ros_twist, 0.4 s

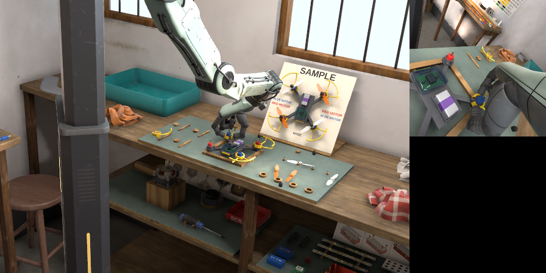R 439 384 33, -3 3 -100, -90 44 4, 15, tips 22 33 129, 23 79 131, 8 54 76, -13 52 67. Base. Camera -202 -1378 838, 27 88 -40, 96 -27 6

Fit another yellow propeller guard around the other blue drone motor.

twist: {linear: {x: 0.000, y: 0.000, z: 0.022}, angular: {x: 0.00, y: 0.00, z: 0.00}}
gripper: {position: 0.019}
thumb: {thumb_x: 0.000, thumb_y: -0.008, thumb_z: 0.000}
index: {index_x: -0.003, index_y: 0.009, index_z: -0.001}
middle: {middle_x: 0.000, middle_y: 0.000, middle_z: 0.000}
ring: {ring_x: 0.000, ring_y: 0.000, ring_z: 0.000}
cmd_vel: {linear: {x: 0.000, y: 0.000}, angular: {z: 0.000}}
